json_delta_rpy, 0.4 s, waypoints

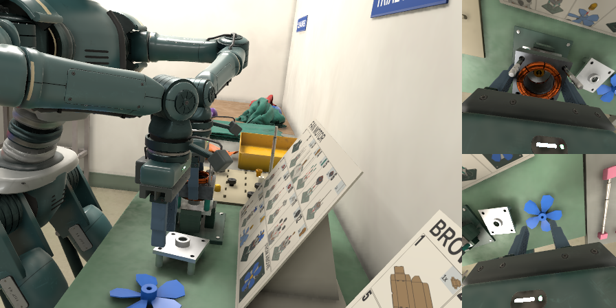R 361 -300 125, 1 1 -100, 1 -100 -1, 43. L 348 -19 98, 7 1 -100, 11 -99 0, 84. Base. Camera 520 -864 421, -12 96 -27, 98 15 11

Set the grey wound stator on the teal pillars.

{"right": {"position": {"x": -0.3, "y": 0.1, "z": 0.2}}, "left": {"position": {"x": -0.1, "y": 0.0, "z": -1.0}, "grip": 0.89}, "base": {"forward": -0.1, "left": -0.1, "turn_left": 0.0}}
